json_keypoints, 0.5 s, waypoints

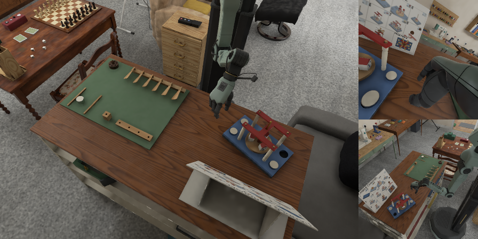R 529 148 963, 7 15 -99, 92 -40 1, 31, tips 20 21 149, 20 91 150, 8 53 89, -13 49 79. Base. Camera 1226 194 1851, -53 -20 -82, -38 92 2
{"arm": {"points": [520.7, 130.1, 1081.3, 505.7, 158.1, 962.8, 552.6, 137.8, 963.0], "thumb": [19.7, 21.4, 149.1], "index": [19.7, 90.5, 150.0], "middle": [8.2, 52.6, 88.6], "ring": [-13.3, 48.6, 78.7]}, "base": [0.0, 0.0, 0.000]}

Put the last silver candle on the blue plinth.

{"arm": {"points": [573.3, -42.1, 1101.1, 548.1, -40.7, 981.0, 597.6, -54.3, 981.4], "thumb": [19.5, 21.2, 149.1], "index": [19.7, 90.2, 150.0], "middle": [8.2, 52.7, 89.6], "ring": [-13.3, 48.3, 79.6]}, "base": [0.1, 0.0, 0.000]}
